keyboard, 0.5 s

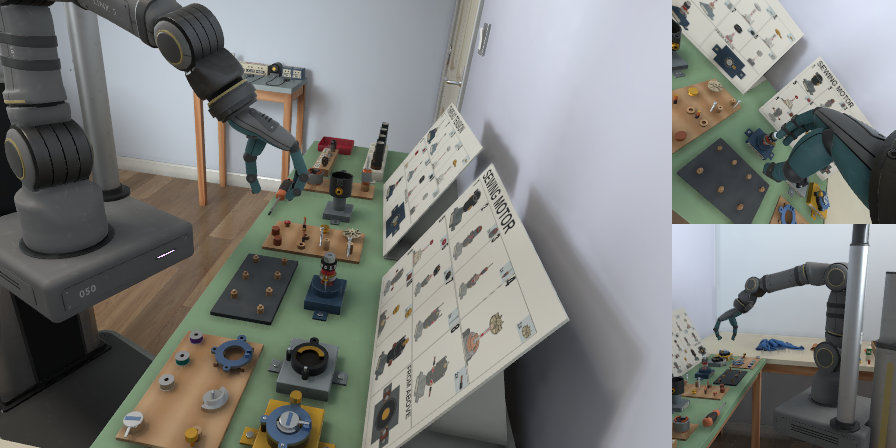R -66 248 586, 0 100 0, 99 0 -10, 36, tips 12 15 104, 20 64 105, 5 64 105. Base. Camera 411, 4 45 89, 100 -9 0

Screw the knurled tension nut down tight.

esc
